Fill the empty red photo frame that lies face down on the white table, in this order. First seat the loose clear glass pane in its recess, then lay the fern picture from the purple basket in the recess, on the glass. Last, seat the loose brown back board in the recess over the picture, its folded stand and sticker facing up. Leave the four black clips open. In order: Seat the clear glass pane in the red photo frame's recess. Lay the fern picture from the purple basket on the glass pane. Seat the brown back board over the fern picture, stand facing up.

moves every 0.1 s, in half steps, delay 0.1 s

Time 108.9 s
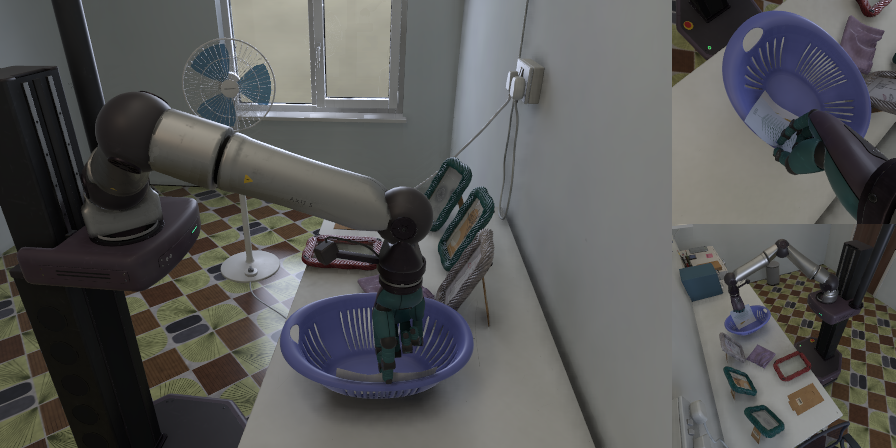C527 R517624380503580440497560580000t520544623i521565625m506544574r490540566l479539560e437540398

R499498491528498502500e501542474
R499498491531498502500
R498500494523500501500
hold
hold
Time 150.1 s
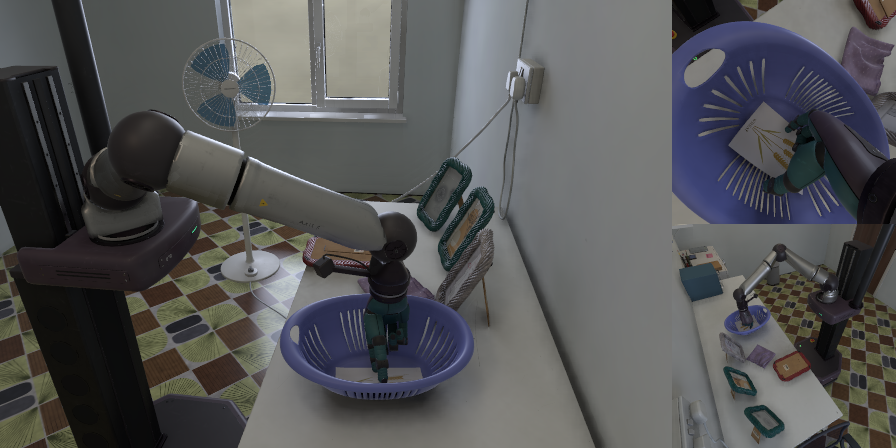C527 R515642400503582443496557582057t515498624i515596625m506544574r490540566l479539559e440545397

R497500517
R497498520
R497498520
R497498520
R499498518
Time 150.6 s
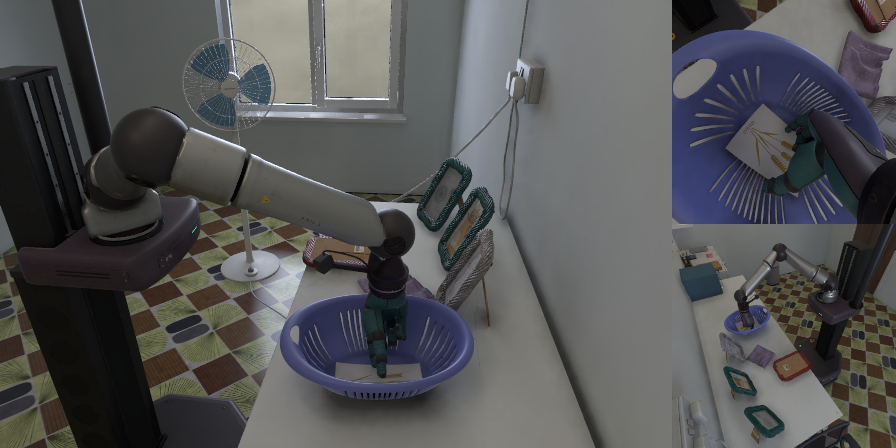C527 R515642404503582443496557582057t515498624i515596625m506544574r490540566l479539559e441544398

R498500514
hold
hold
hold
R498490501497500500500t500495500i501506499
R497480500t500490499i501511498
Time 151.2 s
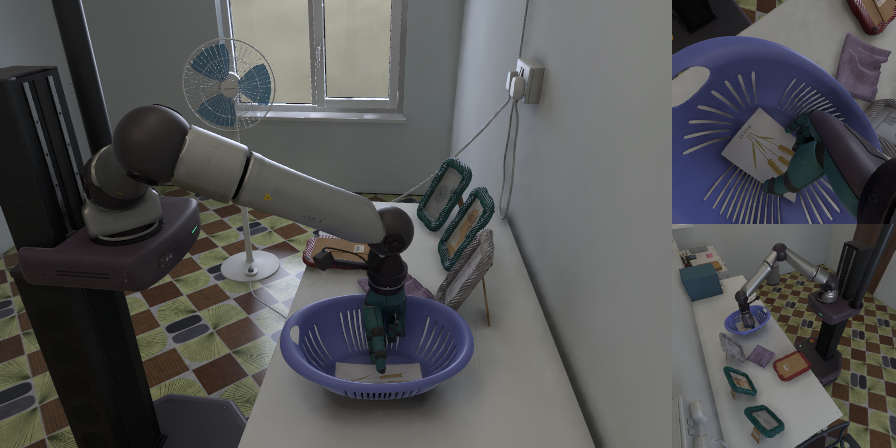C527 R515642406503582443496557582058t515497624i515596625m506544574r490540566l479539559e441544398

R497468500500500500500i501513497
R498458497504500499500i500506499
R500442493513502501500i499500500
R499426488520502500500e473494483
R499404486528502502500i500499500e468496479
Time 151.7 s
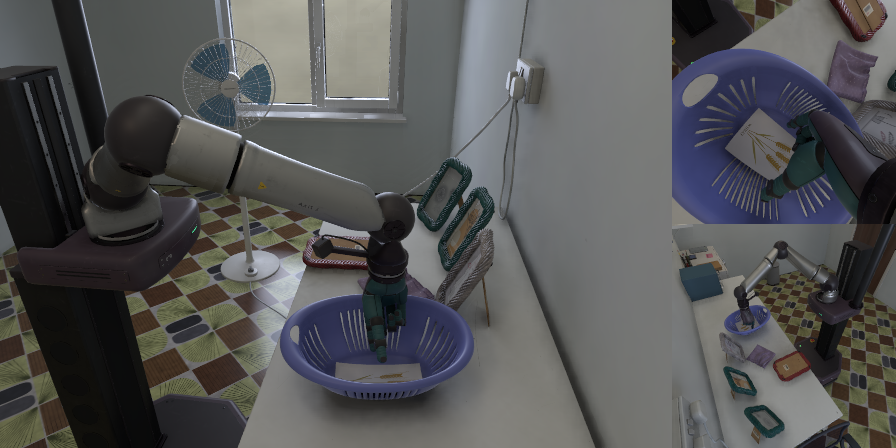C527 R515633405502585447496553585072t515488623i515606624m506544574r490540566l479539559e438541398

R500386483533500501500e466496480
R499378481534500502500e472496486
R499382481534500502500e481498491
R498398484528500502500e491500494
R499418488524500502500
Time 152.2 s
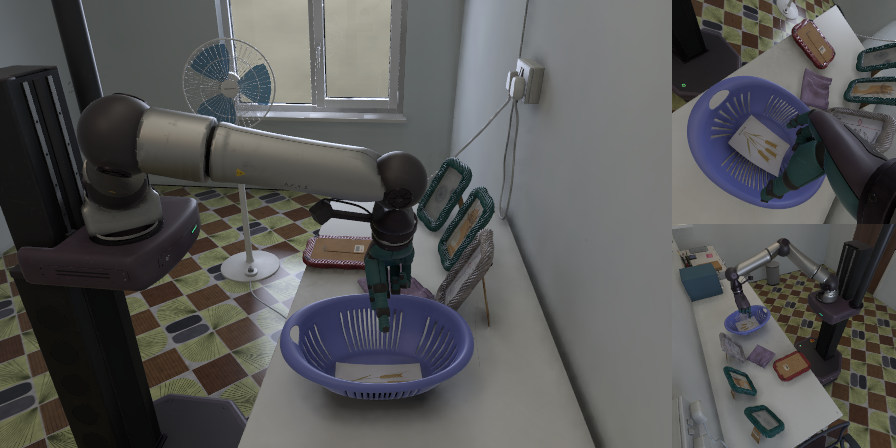C527 R515611402502594467496533594071t515488623i515605623m506544574r490540566l479539559e432540395

R498446494
R499472498508500501500
hold
hold
R498498501
